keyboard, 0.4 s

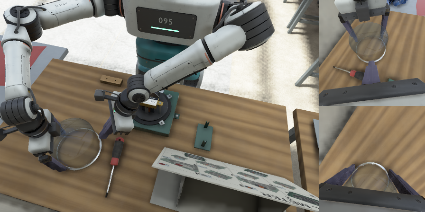R -337 678 255, 0 100 0, -26 0 96, 128. L -187 644 296, -53 84 -14, -26 0 96, 0. Base. Camera 1586, 1 84 54, 100 -1 0

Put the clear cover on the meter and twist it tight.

R> d5 f2 w1 x12 L> a12 f1 s3
